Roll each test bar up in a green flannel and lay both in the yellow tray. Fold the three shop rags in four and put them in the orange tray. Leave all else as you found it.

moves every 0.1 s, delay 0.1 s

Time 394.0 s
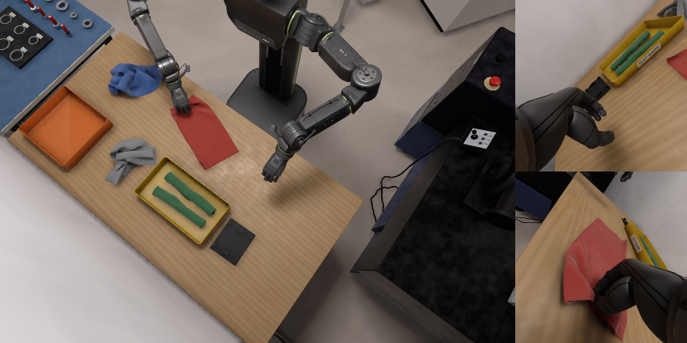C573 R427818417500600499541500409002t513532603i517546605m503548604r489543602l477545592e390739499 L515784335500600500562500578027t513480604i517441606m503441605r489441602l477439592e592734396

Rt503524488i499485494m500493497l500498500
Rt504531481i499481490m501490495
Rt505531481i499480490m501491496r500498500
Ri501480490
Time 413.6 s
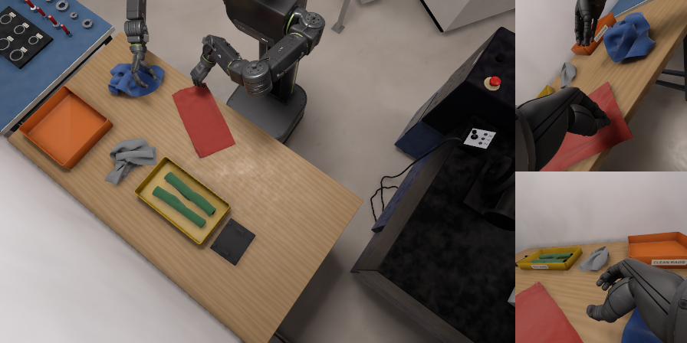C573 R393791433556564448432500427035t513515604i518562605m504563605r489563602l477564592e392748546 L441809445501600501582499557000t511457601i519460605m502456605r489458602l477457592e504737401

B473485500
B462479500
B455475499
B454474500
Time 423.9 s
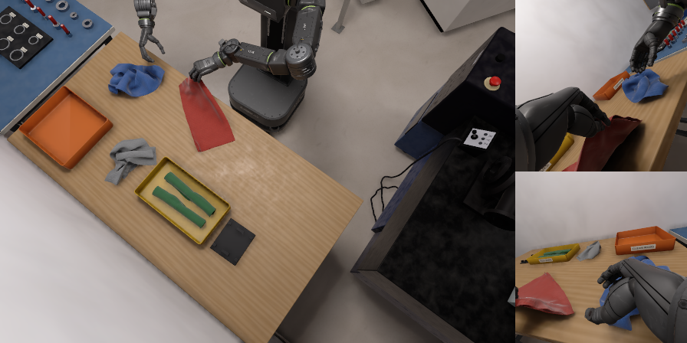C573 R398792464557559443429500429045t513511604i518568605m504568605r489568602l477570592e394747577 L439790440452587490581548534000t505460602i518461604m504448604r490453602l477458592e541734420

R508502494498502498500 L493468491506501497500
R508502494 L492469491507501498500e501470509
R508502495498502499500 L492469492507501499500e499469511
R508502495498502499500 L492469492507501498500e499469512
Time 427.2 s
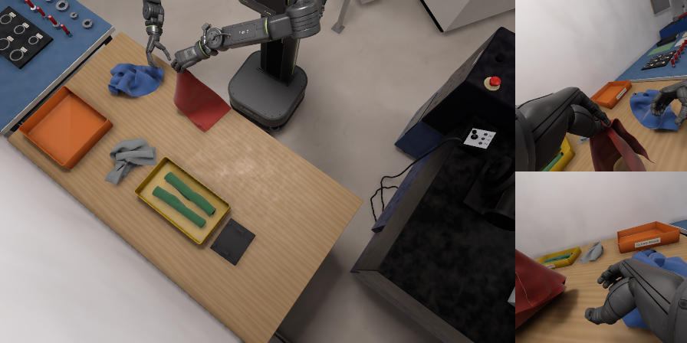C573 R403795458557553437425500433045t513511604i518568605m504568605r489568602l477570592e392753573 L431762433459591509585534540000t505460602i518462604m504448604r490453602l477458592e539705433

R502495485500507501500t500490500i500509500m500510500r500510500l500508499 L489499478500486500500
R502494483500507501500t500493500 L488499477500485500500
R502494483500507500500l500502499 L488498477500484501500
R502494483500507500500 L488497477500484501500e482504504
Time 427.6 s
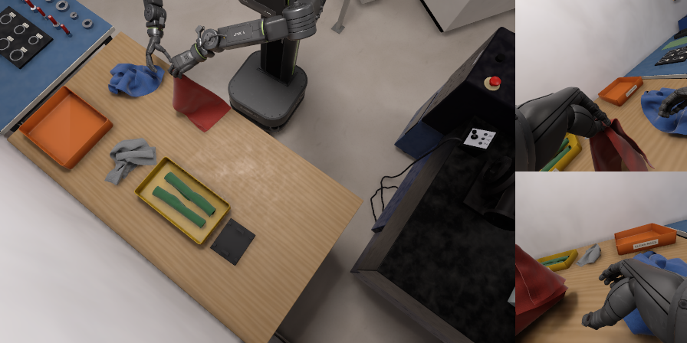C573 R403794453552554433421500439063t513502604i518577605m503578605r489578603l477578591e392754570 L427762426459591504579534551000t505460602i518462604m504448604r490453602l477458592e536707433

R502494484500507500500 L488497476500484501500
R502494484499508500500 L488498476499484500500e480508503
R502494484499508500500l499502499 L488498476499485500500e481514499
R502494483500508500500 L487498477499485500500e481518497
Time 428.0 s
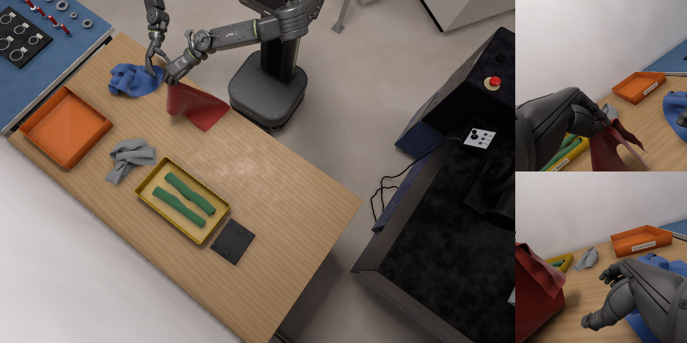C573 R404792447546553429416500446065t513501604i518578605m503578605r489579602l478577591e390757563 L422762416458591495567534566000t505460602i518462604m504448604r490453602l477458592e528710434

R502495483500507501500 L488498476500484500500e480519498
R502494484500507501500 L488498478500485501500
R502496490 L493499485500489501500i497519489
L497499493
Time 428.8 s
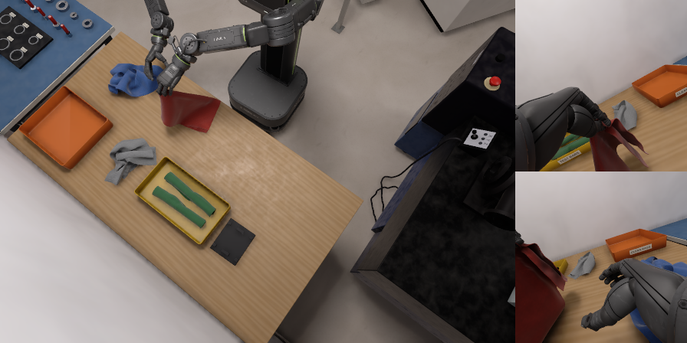C573 R404790440538554425411500455065t513501604i518578605m503578605r489579602l478576591e390758556 L417761407460591487551534579000t505460602i518462604m504448604r490453602l477458592e521715434

hold
hold
hold
hold
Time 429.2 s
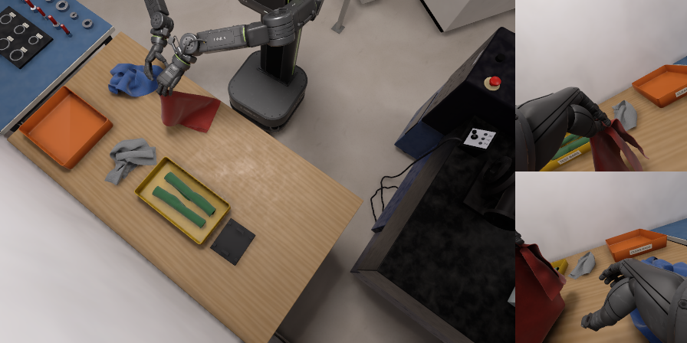C573 R404790440538553425411500455065t513501604i518578605m503578605r489579602l478576591e390758556 L417761407460591487551534579000t505460602i518462604m504448604r490453602l477458592e521715434

hold
hold
hold
hold
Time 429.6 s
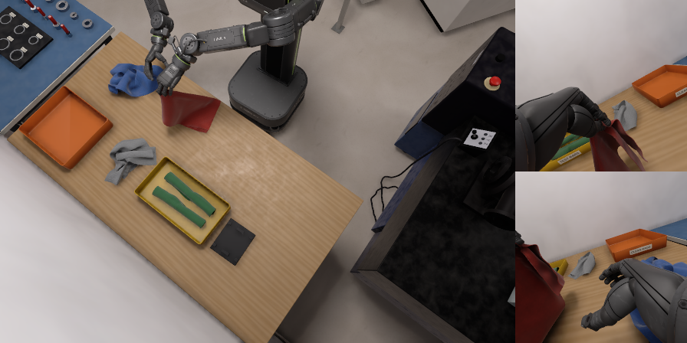C573 R404790440538553425411500455065t513501604i518578605m503578605r489579602l478576591e390758556 L417761407460591487551534579000t505460602i518462604m504448604r490453602l477458592e521715434

hold
hold
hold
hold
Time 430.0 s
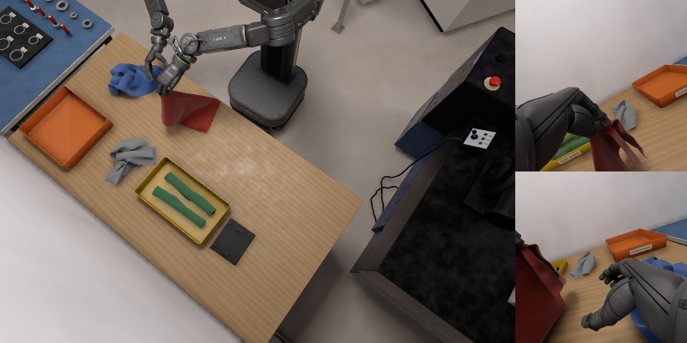C573 R404790440538553425411500455065t513501604i518578605m503578605r489579602l478576591e390758556 L417761407460591487551534579000t505460602i518462604m504448604r490453602l477458592e521715434

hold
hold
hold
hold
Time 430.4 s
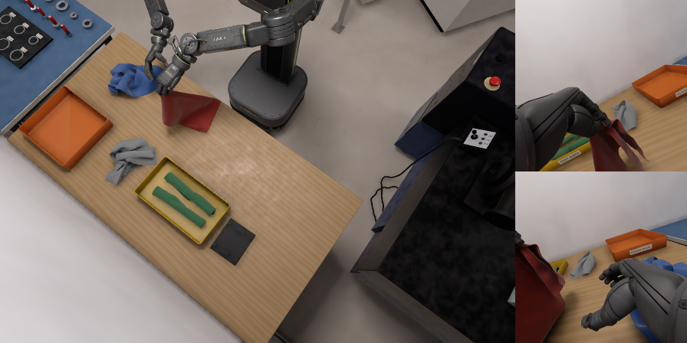C573 R404790440538553425411500455065t513501604i518578605m503578605r489579602l478576591e390758556 L417761407460591487551534579000t505460602i518462604m504448604r490453602l477458592e521715434

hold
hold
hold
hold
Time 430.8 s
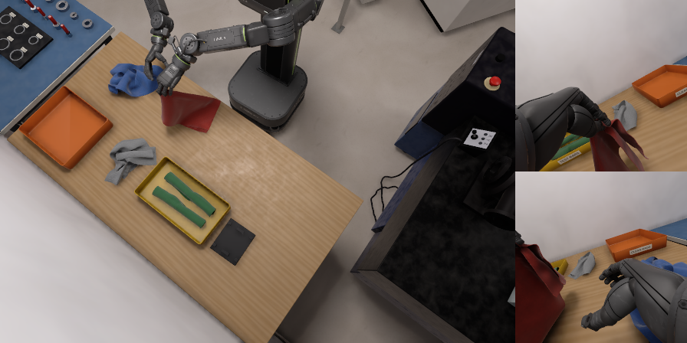C573 R404790440538553425411500455065t513501604i518578605m503578605r489579602l478576591e390758556 L417761407460591487551534579000t505460602i518462604m504448604r490453602l477458592e521715434

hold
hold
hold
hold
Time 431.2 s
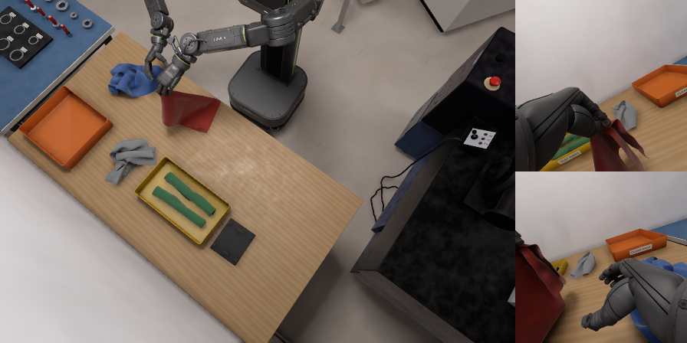C573 R404790440538553425411500455065t513501604i518578605m503578605r489579602l478576591e390758556 L417761407460591487551534579000t505460602i518462604m504448604r490453602l477458592e521715434

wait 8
R502499498500501500500
R505499489500504500500
R509498477500507500500
R512498469500509500500
R513498466500510500500
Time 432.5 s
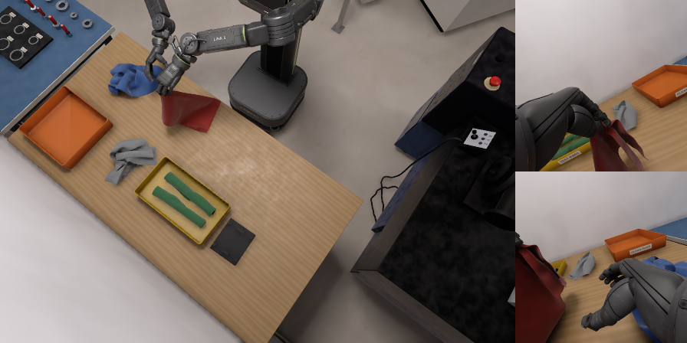C573 R405790435534553423409500459065t513501604i518578605m503578605r489579602l478576591e390760548 L417761407460591487551534579000t505460602i518462604m504448604r490453602l477458592e521715434

R513498466500511500500
R512497467499511500500
R511498471
R510500475
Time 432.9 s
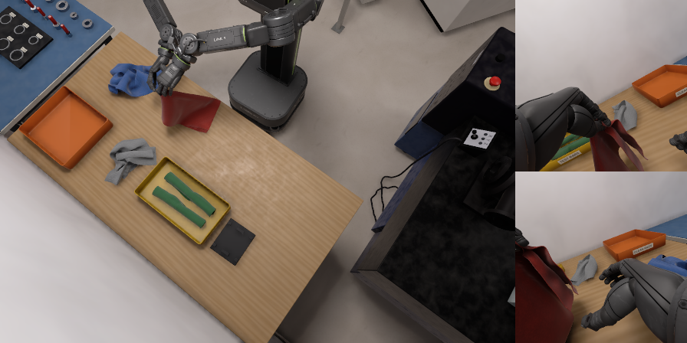C573 R409789423525553419404501471065t513501604i518578605m503578605r489579602l478576591e393763534 L417761406460591487551534579000t505460602i518462604m504448604r490453602l477458592e521715434

R508500478
R507500480500501501500
R507500480
R507501481
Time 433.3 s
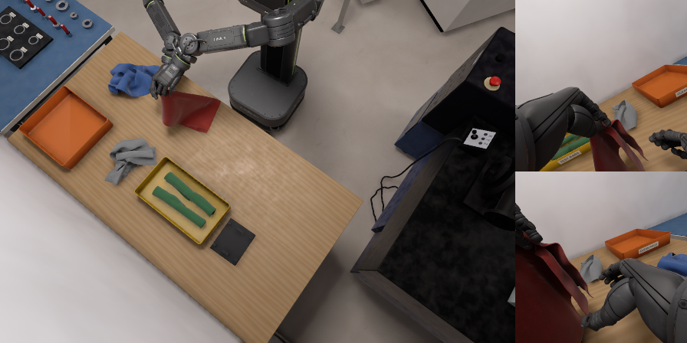C573 R411790415523553418404500473065t513501604i518578605m503578605r489579602l478576591e395764526 L417761407460591487551534579000t505460602i518462604m504448604r490453602l477458592e521715434

R505500487500500500500
hold
hold
hold
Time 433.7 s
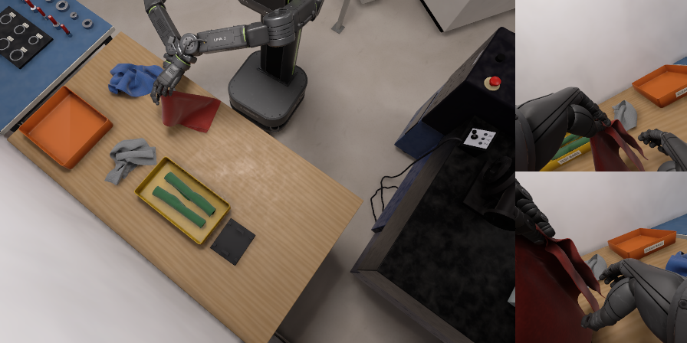C573 R412790411523553419404500473065t513501604i518578605m503578605r489579602l478576591e397764523 L417761406460591487551534579000t505460602i518462604m504448604r490453602l477458592e521715434

hold
hold
Rt500506500i500495500m500495500r500496500l499495501
Rl499495501
Rm500495500r500496500l499496500
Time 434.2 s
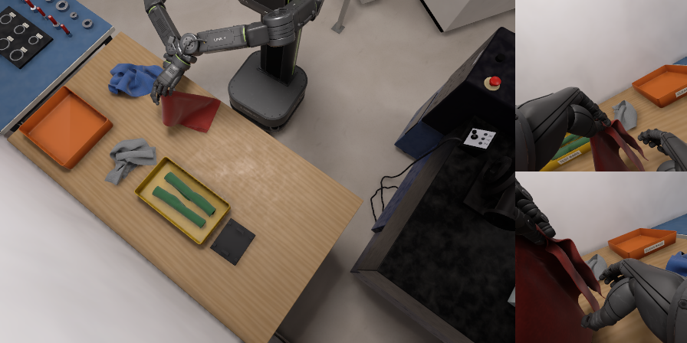C573 R412790411523553419404500473060t513503604i518575605m504576605r489577602l477572592e397764523 L417761406460591487551534579000t505460602i518462604m504448604r490453602l477458592e521715434

Rt500505500i500495500m500495500r500496500l500500499
Rt500505500i500495500m500495500r500496500l499502498
Rt500505500i500495500m500495500r500496500
Rt500505500i500495500m500495500r500495500
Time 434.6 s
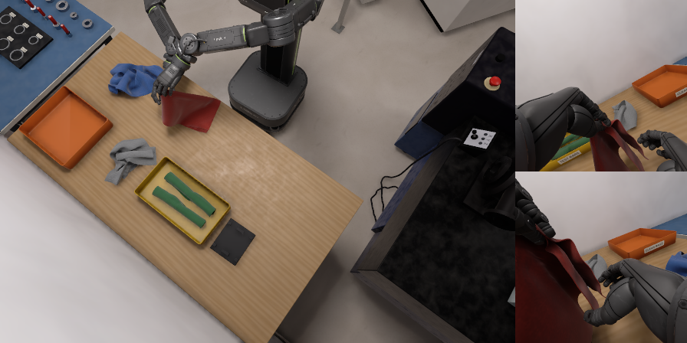C573 R412790411523553419404500473049t513509604i518570605m504571605r489573602l478569593e397764523 L417761406460591487551534579000t505460602i518462604m504448604r490453602l477458592e521715434

Rt500504500i500495500m500495500r500495500l500498499
Rt500504500i500495500m500495500r500495500l500494500
Rt500504500i500495500m500495500r500495500l500494500
Rt500504500i500495500m500496500r500495500l500494500
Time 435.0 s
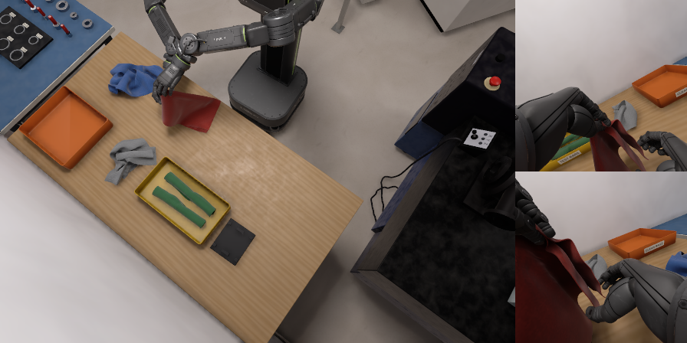C573 R412790411523553419404500473037t513514604i518563605m504564605r489566602l477566591e397764523 L417761406460591487551534579000t505460602i518462604m504448604r490453602l477458592e521715434

Rt500504500i500495500m500496500r500495500l500494500
Rt500504500i500495500m500496500r500494500l500494500
Rt500504500i500494500m500496500r500494500l500495500
Rt500504500i500494500m500496500r500494500l500495500
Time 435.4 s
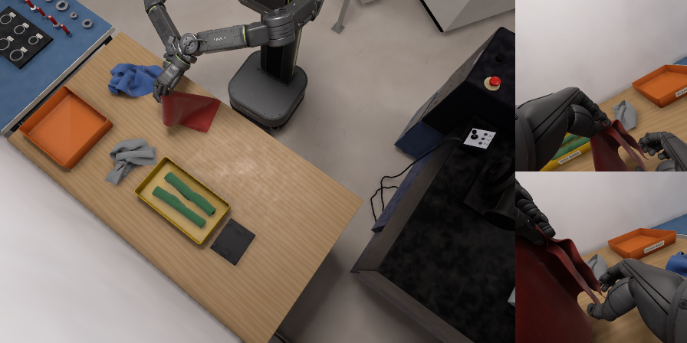C573 R412790411523553419404500473028t513518604i518558605m504559605r489560602l477560591e397764523 L417761406460591487551534579000t505460602i518462604m504448604r490453602l477458592e521715434

Rt500504500i500494500m500496500r500494500l500495500
Rt500504500i500494500m500496500r500494500l500495500
Rt500504500i500494500m500496500r500494500l500495500
Rt500504500i500494500m500496500r500494500l500495500
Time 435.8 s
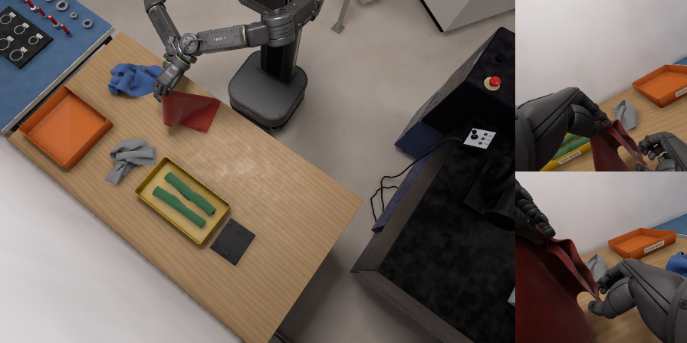C573 R412790411523553419404500473017t513523605i518551606m504554605r489553603l477554591e397764523 L417761406460591487551534579000t505460602i518462604m504448604r490453602l477458592e521715434

Rt500505500i500494500m500496500r500494500l500495500
Rt500505500i500494499m500496500r500494500l500495500
Rt500505500i500493498m500496500r500494499l500495500
Rt500505500i500494498m500495500r500494499l500495500
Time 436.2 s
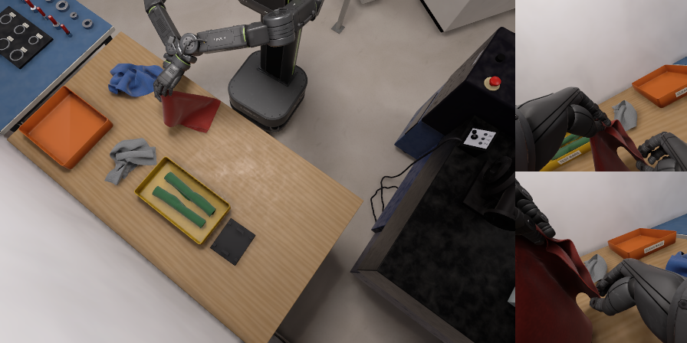C573 R412790411523553419404500473005t513529605i518543605m504549605r489545603l477547592e397764523 L417761406460591487551534579000t505460602i518462604m504448604r490453602l477458592e521715434

Rt500506500m500495500r500494500l500495500
Rt500507500m500495500l500495500
Rt500508499m500495500
Rt500504499m500494500
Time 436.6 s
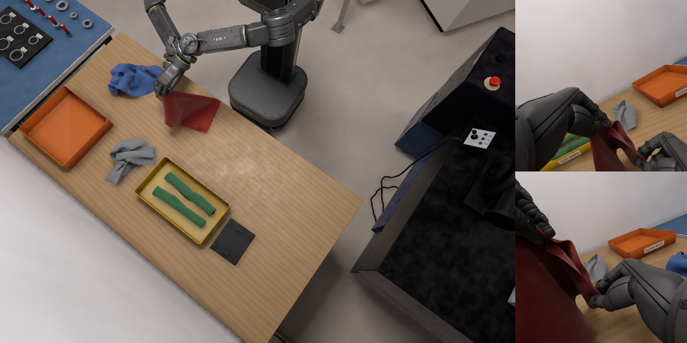C573 R412790411523553419404500473001t513530606i518542605m504545606r489539603l477541592e397764523 L417761406460591487551534579000t505460602i518463604m504448604r490453602l477458592e521715434

Rt500505498i499499500m500495499
Rt501522493i498492497m500495497
Rt504536483i498484492m501493494
Rt506544474i498477488m501490493
